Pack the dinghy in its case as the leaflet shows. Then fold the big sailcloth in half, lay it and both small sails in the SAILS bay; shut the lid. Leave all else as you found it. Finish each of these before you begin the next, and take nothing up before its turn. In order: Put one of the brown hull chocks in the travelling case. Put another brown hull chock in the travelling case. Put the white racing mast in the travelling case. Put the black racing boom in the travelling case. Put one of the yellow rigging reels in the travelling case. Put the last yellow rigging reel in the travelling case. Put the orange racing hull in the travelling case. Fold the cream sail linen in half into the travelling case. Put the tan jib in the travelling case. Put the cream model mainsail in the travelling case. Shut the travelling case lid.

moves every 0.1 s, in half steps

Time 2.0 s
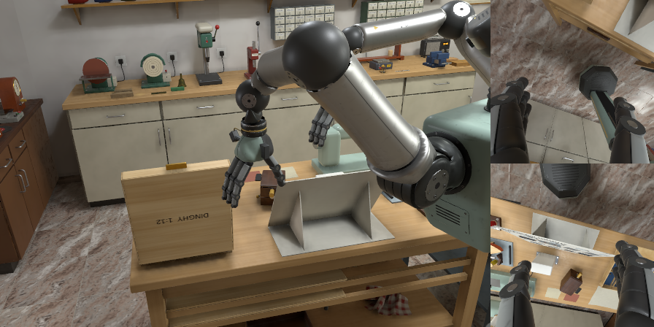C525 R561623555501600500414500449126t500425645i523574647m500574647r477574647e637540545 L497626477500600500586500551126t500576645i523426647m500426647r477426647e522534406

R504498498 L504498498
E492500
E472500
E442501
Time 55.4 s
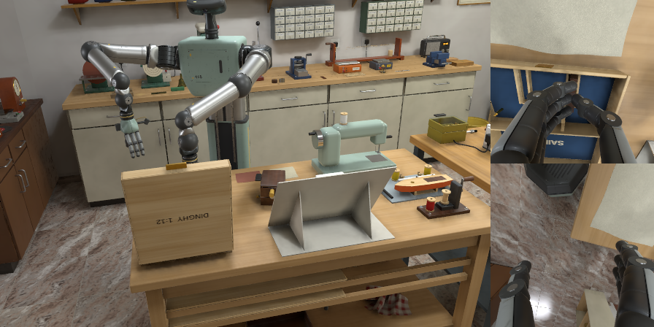C525 R359686698500600500552500415126t500425645i523574647m500574647r477574647e316582750 L437707620500600500598500520000t500507645i523498646m500493648r477494646e487609669

L502498502
L502494502
L503474504t500497498
L503454504
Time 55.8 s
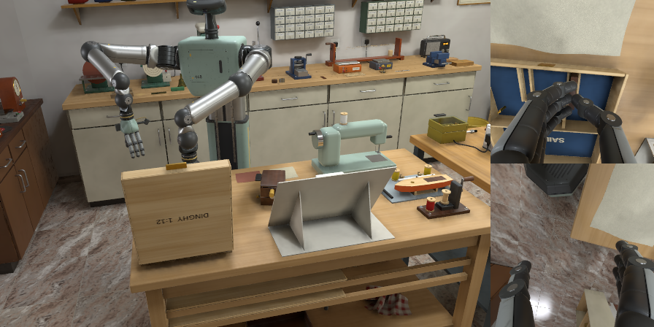C525 R359686698500600500552500415126t500425645i523574647m500574647r477574647e316582750 L437703620500600499598500520000t500507645i523498646m500493648r477494646e488608668

L505444503e503462493
L503444504e502456498
L503442504e500452498
L503444504e496450503
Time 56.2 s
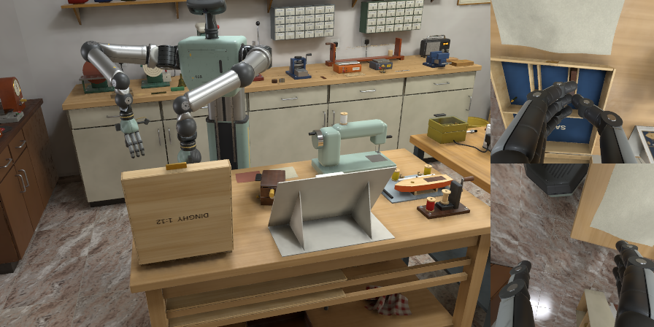C525 R359686698500600500552500415126t500425645i523574647m500574647r477574647e316582750 L437693620500600499598501520000t500508645i523498646m500493648r477494646e490598667

L504464501
L505486503
hold
Lm500503498
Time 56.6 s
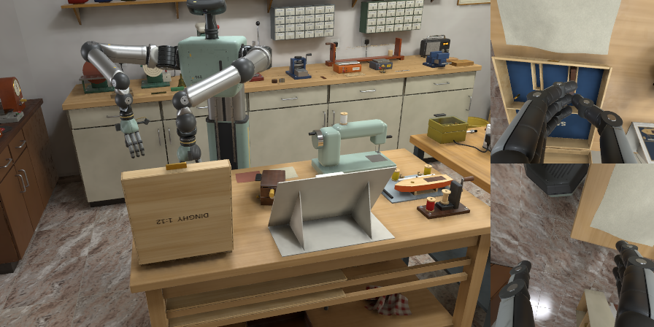C525 R359686698500600500552500415126t500425645i523574647m500574647r477574647e316582750 L437688620500600500598500520000t500508645i523498646m500493648r477494646e491594667

hold
L503498504500502500500t500497499 B498504500
Lm500503499 B495511500
B491520500
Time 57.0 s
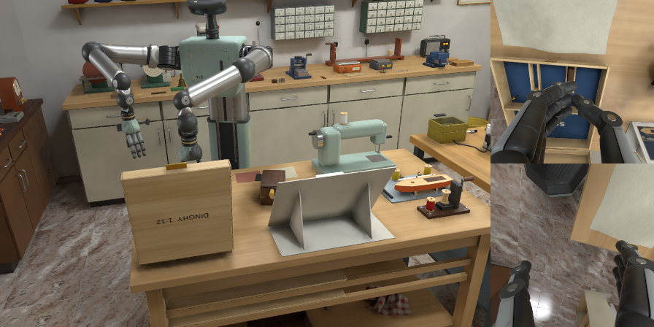C525 R362687699501600500552500415126t500425645i523574647m500574647r477574647e319582751 L440688621500600500598500519000t500507645i523498646m500493647r477494646e493594668

B487527500
B484535501
L505498503 B481541501
B478547500
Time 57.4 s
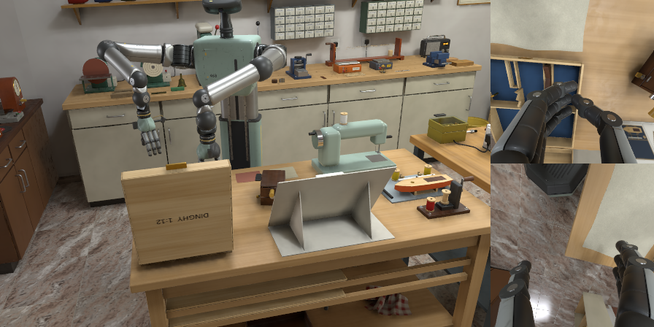C525 R380686702500600500553500415126t500425645i523574647m500574647r477574647e335582753 L459688624500600500598500519000t500507645i523498646m500493647r477494646e510593671

B476552501
B474555501
B472559501
B471561501
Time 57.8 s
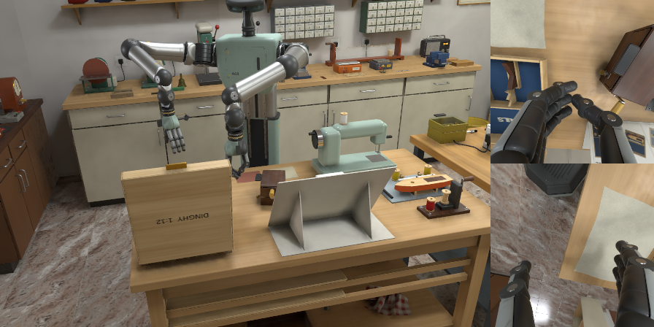C525 R408686707500600500553500415126t500425645i523574647m500574647r477574647e361582759 L486688629500600500598500520000t500507645i523498646m500493647r477494646e536594676

B471561501
B471562501
B472561501
B473559501
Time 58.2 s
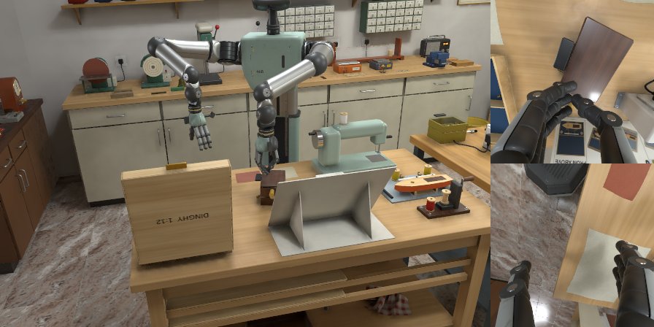C525 R437686713500600500553500415126t500425645i523574647m500574647r477574647e391582764 L516688635500600500598500520000t500507645i523498646m500493647r477494646e565594682

B474556501
B475552501
B478546500
B481540500
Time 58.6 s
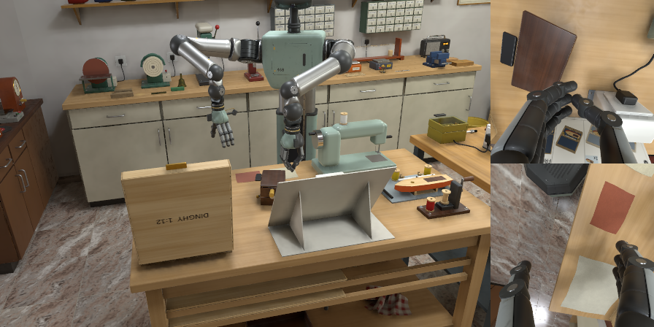C525 R462686718500600500553500415126t500425645i523574647m500574647r477574647e416582769 L541688641499600500598501520000t500507645i523498646m500493647r477494646e590594688

B484534501
B488527501
B491520500
B495512500
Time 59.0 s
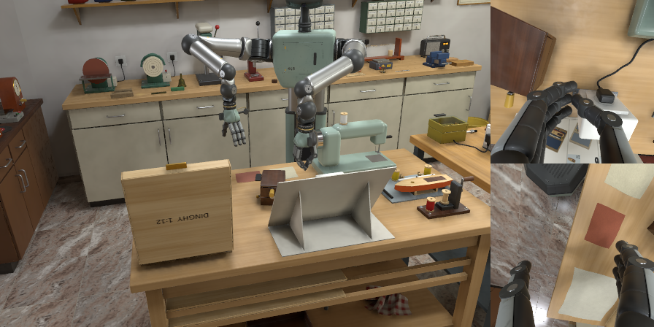C525 R473686720500600500553500415126t500425645i523574647m500574647r477574647e429582772 L552688643499600500598501520000t500507645i523498646m500493647r477494646e604594691

hold
hold
B500500500
Lt500503501i500491503m500498501r500492503
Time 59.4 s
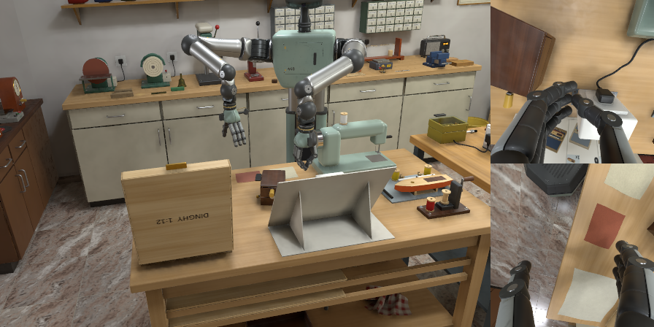C525 R473686720501600500553500415126t500425645i523574647m500574647r477574647e431582772 L552688643500600500598500520000t500507645i523498646m500493647r477494646e605594691

Lt500519506i500462508m500479506r500474506
Lt500544507i500426500m500455505r500439502
Lt500556503i500413483m500449502r500421488
Lt500553496i500439481m500453495r500428477
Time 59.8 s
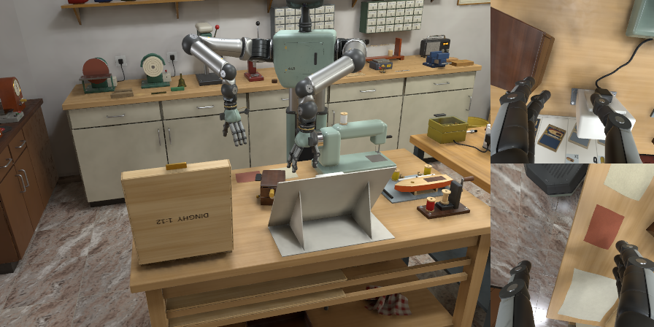C525 R474686720500600500553500415126t500425645i523574647m500574647r477574647e431582772 L553688643500600500598500520081t500548653i523421646m500449653r477428648e606594691

Lt500534494i500467482m500469493
Lt500518494i500486489
Lt500510496i500493494
Lt500505497i500494495m500498499r500497497
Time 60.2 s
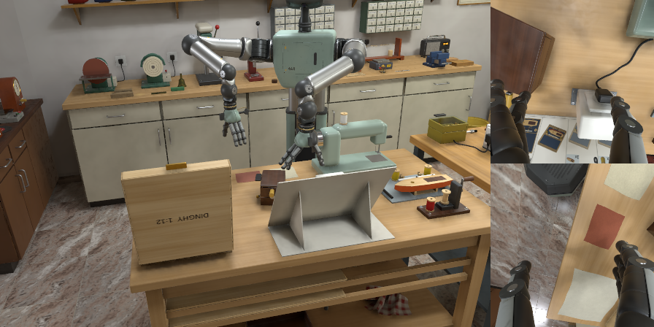C525 R474686720500600500553500415126t500425645i523574647m500574647r477574647e431582772 L553688643500600500598500520126t500573646i523400631m500427647r477399630e605594691

L535500509500506502500t500500498m500503499
L575504518500516502500t500494499m500507500r500499499
L598506519500520502500t500491499m500510499
L602508522503522504500t500490500m500510500
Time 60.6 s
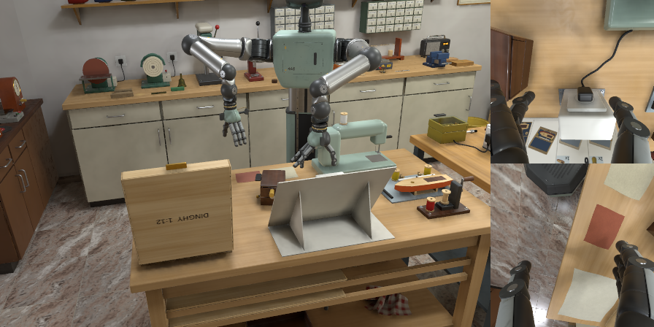C525 R474686720500600500553500415126t500425645i523574647m500574647r477574647e431582772 L568690646498600500600501509113t500567645i523397629m500435647r477399631e622592689

L600508523503522504500t500491500m500511500
L600506523502522502500t500492500m500511500e589490509
L598506523502522502500t500494500m500511500e589486515
L598508523500522502500t500494500m500511500
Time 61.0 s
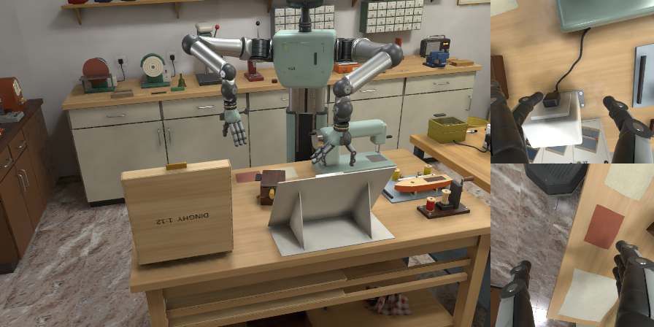C525 R474686720500600500553500415126t500425645i523574647m500574647r477574647e431582772 L590692651497600502600503492092t500558646i523397629m500448647r477399631e644590691

L602510522500522502500t500494499m500510500
L600506521503520504500t500493499m500505500
L600508523503520504500t500492499m500504500
L598508521500522502500t500491500
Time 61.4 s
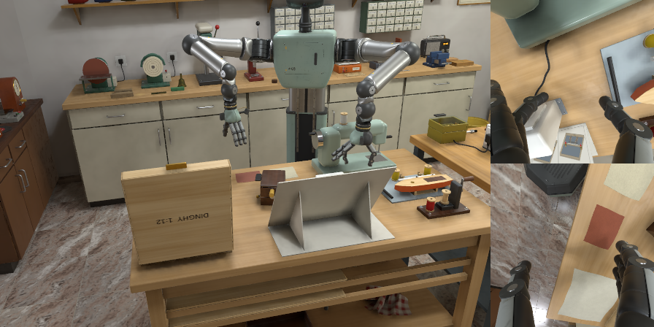C525 R474686720500600500553500415126t500425645i523574647m500574647r477574647e431582772 L612694656495600504597506476078t500551645i523397629m500455647r477399631e663590697

L598506521500522502500t500501500m500505500e564496536
L598506523502522502500t500502500m500500499e563496538
L598508523502520502500t500500499m500501500e554500538
L598510521501520504500t500495500m500499500e558508544
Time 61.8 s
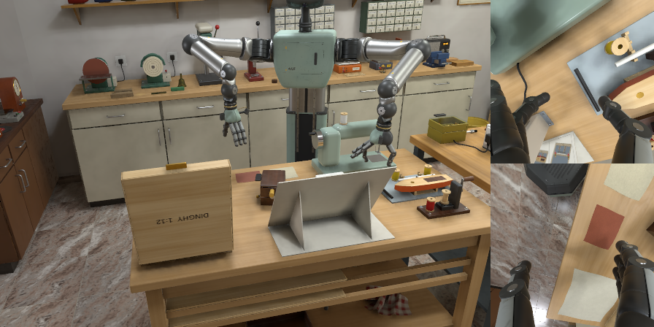C525 R474686720500600500553500415126t500425645i523574647m500574647r477574647e431582772 L634696661493600506591508460075t500550645i523397629m500457646r477399631e678590707

L598508521501522504500t500498500m500502500e556520546
L598506521500522502500t500492500i500502502m500512499r500500499
L598508523500520502500t500498500i500501500m500499500r500498498
L598508521500520502500t500497500m500497500r500497497
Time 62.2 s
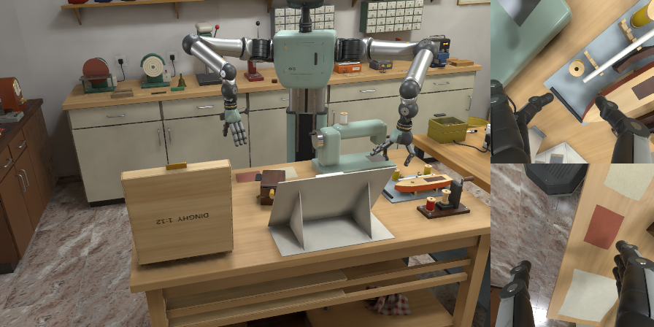C525 R474686720500600500553500415126t500425645i523574647m500574647r477574647e431582772 L656698665491599508583511446066t500545645i523399631m500462646r477401632e691593718

L598508521500522502500i500499499r500496496
L598506521499522504500i500496496
L588514521499520504500i500496496r500496496
L575524518500516502500i500496496r500496496
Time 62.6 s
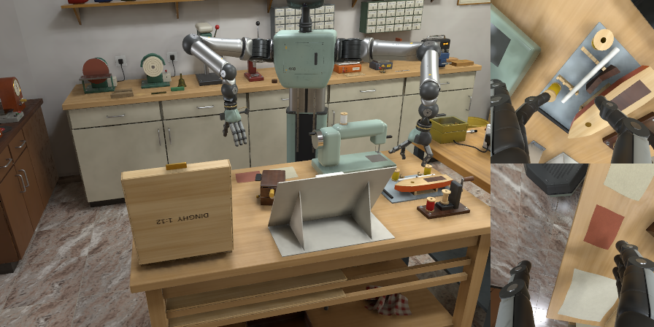C525 R474686720500600500553500415126t500425645i523574647m500574647r477574647e431582772 L676701670489599509573514433070t500545645i523400632m500457646r477400632e698595727

L547522513500510500500i500498498
L517508505
hold
hold
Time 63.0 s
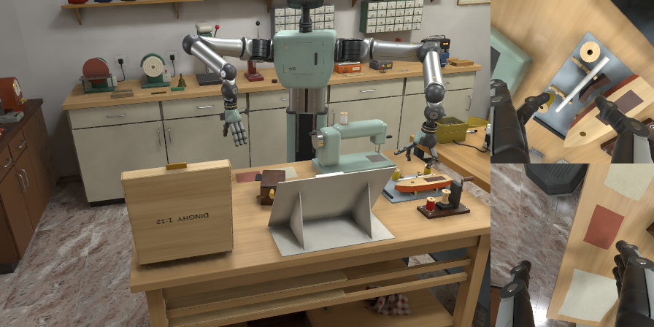C525 R474686720500600500553500415126t500425645i523574647m500574647r477574647e431582772 L681703671490599509571514431070t500545645i523401632m500457646r477400632e699597728

hold
Li500497498
L498498502
L496498503i500496496
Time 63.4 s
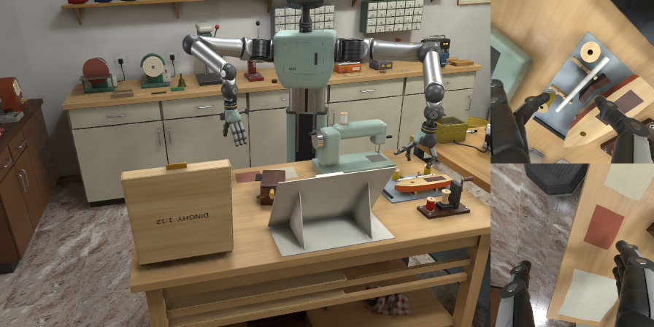C525 R474686720500600500553500415126t500425645i523574647m500574647r477574647e431582772 L681703671490599509571514431070t500545645i523400631m500457646r477400632e699596728

hold
hold
L494520501500502500500i500499499e491514487
L490544500500506500500e487524478
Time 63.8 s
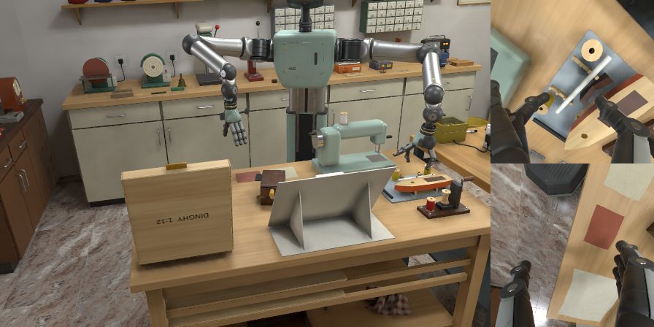C525 R474686720500600500553500415126t500425645i523574647m500574647r477574647e431582772 L680706671490599510570514430070t500545645i523397629m500457646r477400632e698598728

L492548502
L494538499500502500500
L496528501
L498522502
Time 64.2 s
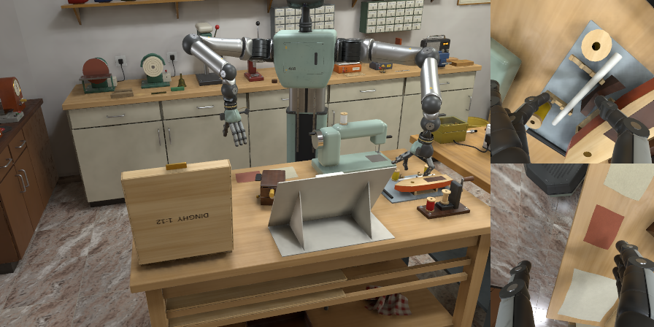C525 R474686720500600500553500415126t500425645i523574647m500574647r477574647e431582772 L679714670490599510569514429070t500545645i523397629m500457646r477400632e696601724

L509512504
L519502504
L524502506t500501500
L524502506
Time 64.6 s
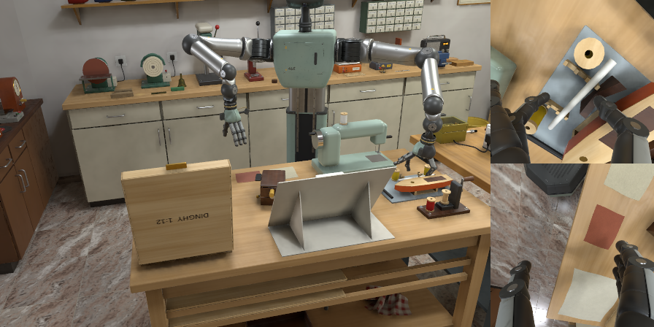C525 R474686720500600500553500415126t500425645i523574647m500574647r477574647e431582772 L681716671491599510569514429068t500543645i523397629m500457646r477400632e696602724

L526502507t500502500
L526502507t500503500
L524500507t500504501
L524500507e502510502
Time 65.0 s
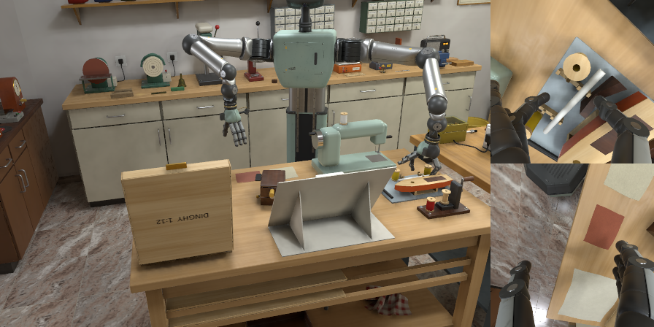C525 R474686720500600500553500415126t500425645i523574647m500574647r477574647e431582772 L687716671491599510569514429068t500544645i523397629m500457646r477400632e697602726

L524502506t500504501
L526502507
L526502507
L526502507t500504500
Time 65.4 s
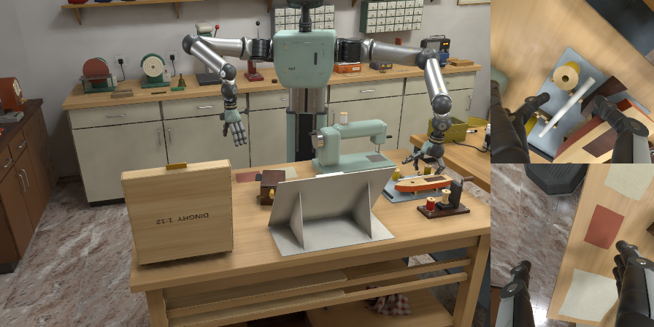C525 R474686720500600500553500415126t500425645i523574647m500574647r477574647e431582772 L692716672491599509569513429069t500544645i523397629m500457646r477400632e698603727

L524502507
L522498508t500501500m500502500r500497497
L516480507t500495500m500506500
L507458503t500491500m500509500
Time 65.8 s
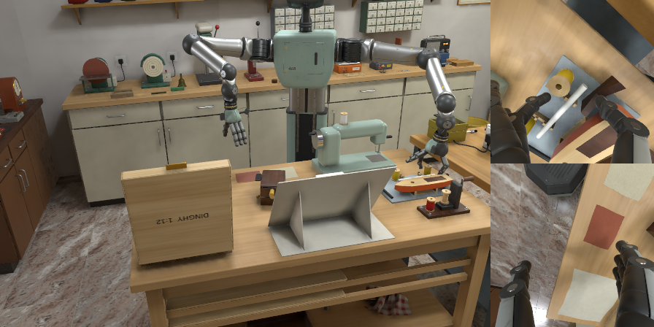C525 R474686720500600500553500415126t500425645i523574647m500574647r477574647e431582772 L695713673490599510569514429065t500544645i523397629m500460646r477401632e699603728

L500446502t500488500m500511500
L498448502t500488500m500510500
L498466502t500495500m500505500
Lt500495500m500504500
